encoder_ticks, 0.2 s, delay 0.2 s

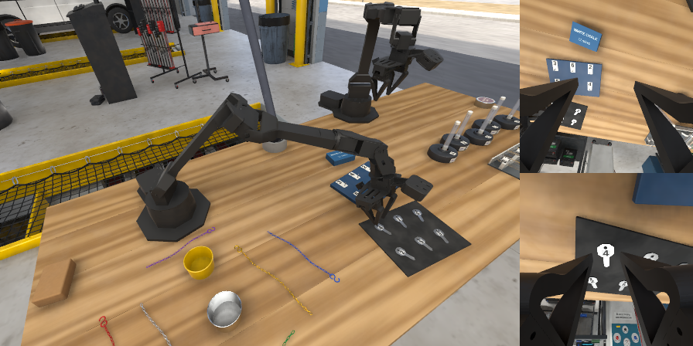R joints 47 44 60 -15 64 51, 492 -72 35, 31 0 -95, -2 100 -1, 32. L joints 49 4 81 2 96 47, 302 182 248, -3 -1 -100, 4 100 -1, 66. Camera 634 -574 566, -61 47 -64, 64 76 -5
2586,2552,2726,1878,2781,2632,32,2606,2094,2964,2068,3144,2585,66

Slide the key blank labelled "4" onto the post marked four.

2586,2559,2727,1877,2782,2637,32,2606,2094,2964,2068,3144,2585,66
